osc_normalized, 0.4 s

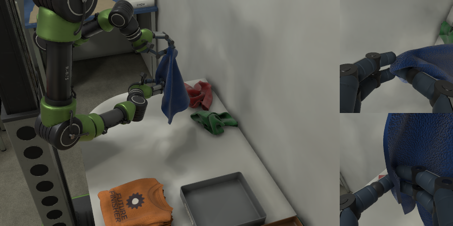R 394 85 261, 81 57 -18, 58 -82 0, 0, tips 0 -9 142, 12 8 144, -12 8 144. L 437 77 417, 91 0 -42, -42 -17 -89, 0, tips 0 6 142, 12 -9 145, -12 -8 144. Base. Camera 61 -1103 1152, 23 72 -65, 95 -30 0

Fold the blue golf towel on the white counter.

[0.000, 0.000, 0.000, 0.000, 0.000, 0.000, 1.00, 0.000, 0.019, -0.018, 0.000, -0.021, -0.013, 0.000, -0.016, -0.009, 0.000, 0.000, 0.000, 0.000, 0.000, 0.000, 1.00, 0.000, 0.000, 0.000, 0.000, 0.000, 0.000, 0.000, 0.000, 0.000, 0.000, 0.000, 0.000]
